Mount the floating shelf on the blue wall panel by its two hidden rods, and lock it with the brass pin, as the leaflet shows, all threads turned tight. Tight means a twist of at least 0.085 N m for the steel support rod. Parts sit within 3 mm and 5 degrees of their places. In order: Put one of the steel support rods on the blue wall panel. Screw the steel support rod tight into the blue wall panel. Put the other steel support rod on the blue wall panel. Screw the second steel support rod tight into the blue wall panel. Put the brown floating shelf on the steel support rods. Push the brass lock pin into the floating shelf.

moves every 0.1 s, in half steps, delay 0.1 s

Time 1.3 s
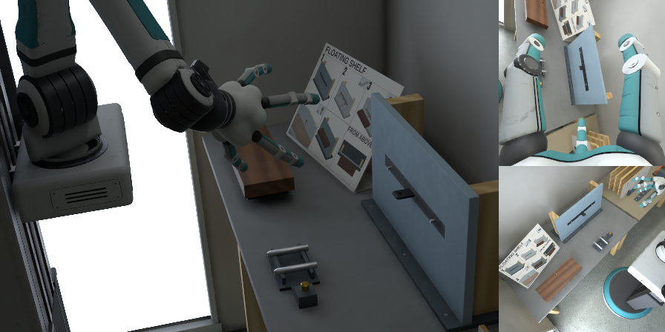C528 R493632542546550574583505445158t500410647i585472647m553573647r447573647l415472647e411537554

hold
B497502500
B488506500
R496498501 B477512500
B466517500
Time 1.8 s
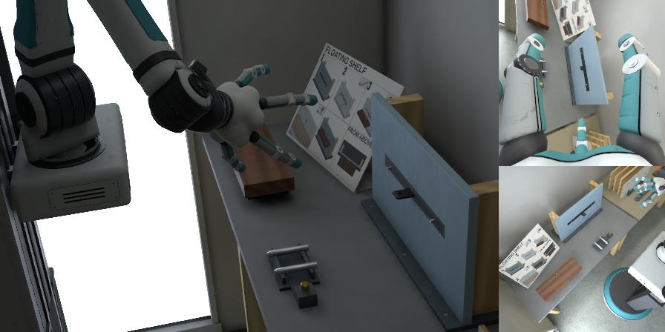C528 R489632543545550574583506445158t500410647i585472647m553573647r447573647l415472647e406537556

B457522500
B451525500
B449527499
B448527499
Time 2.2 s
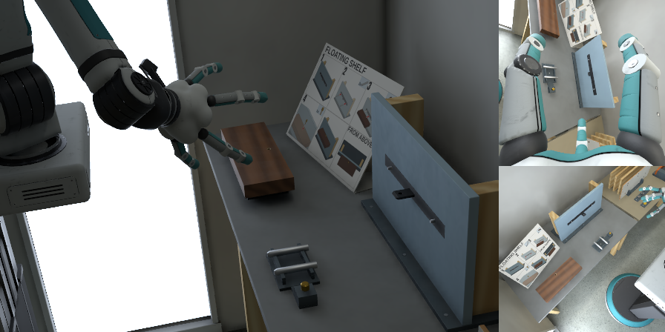C528 R466632550546550574583505445158t500410647i585472647m553573647r447573647l415472647e384537562

B450526500
B455523500
B463520500
B472515500
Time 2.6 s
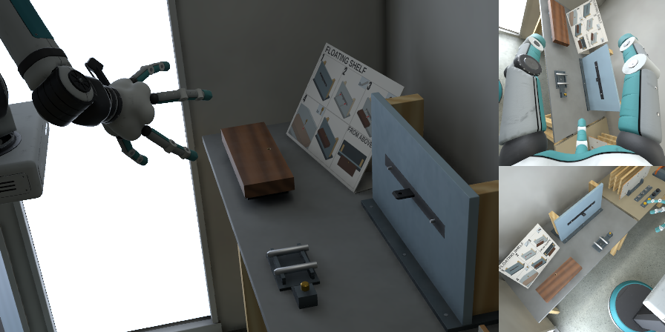C528 R444632557546550573583505445158t500410647i585472647m553573647r447573647l415472647e363537568

B483509500
hold
hold
hold
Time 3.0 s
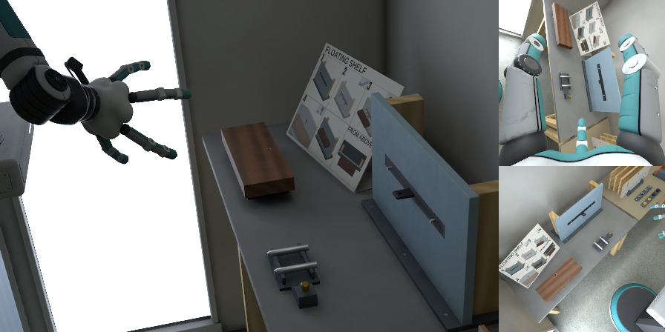C528 R440632558546550573583505444158t500410647i585472647m553573647r447573647l415472647e358537570

hold
hold
hold
hold
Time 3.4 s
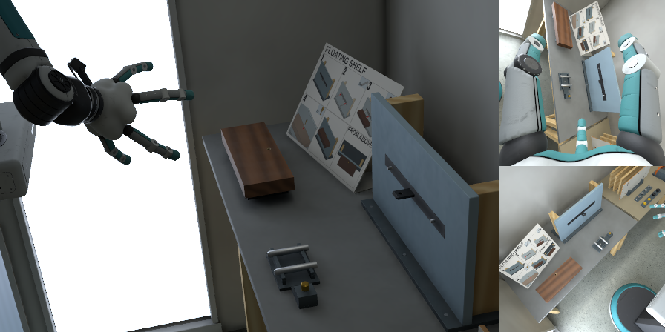C528 R440632558546550573583505445158t500410647i585472647m553573647r447573647l415472647e358537570

hold
R507508504t500501500i499500500l501500500
R511516505t500504500i496501500m498497500r502497500l504501500
R509512505t500505500i496502500m497496500r503496500l504502500
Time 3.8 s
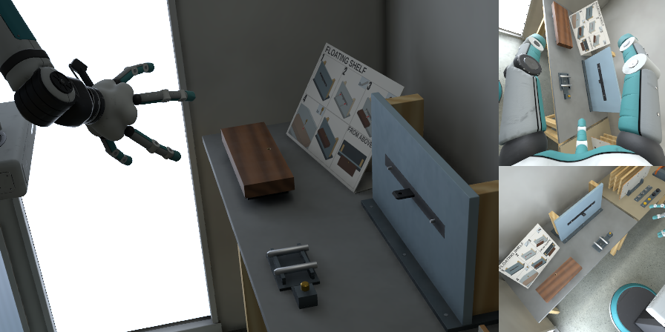C528 R441634559546550574583505445158t500412647i584473647m552572647r448572647l416473647e359537569

Rt500504500i496502500m497496500r503496500l504502500
Rt500503500i496501500m498497500r502497500l504501500
Rt500503500i496501500m498497500r502497500l504501500
Rt500503500i496501500m498497500r502497500l504501500
Rt500503500i496501500m498497500r502497500l504501500
Rt500503500i496501500m498497500r502497500l504501500
